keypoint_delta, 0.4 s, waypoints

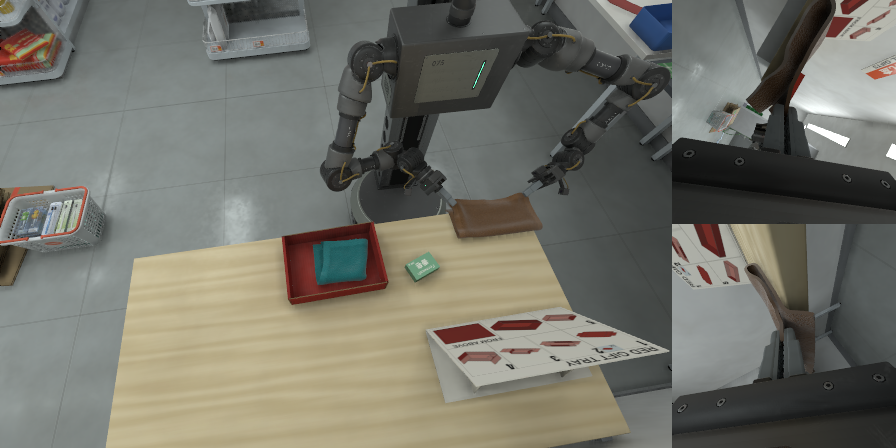R 386 974 577, 67 26 -70, -5 95 31, 3. L 655 977 613, -81 15 -57, 5 -95 -31, 3. Base. Camera 995, -2 89 45, 100 2 0

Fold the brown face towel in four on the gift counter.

R499501500501485496500514505 L500500500501486495499514504 B500500500
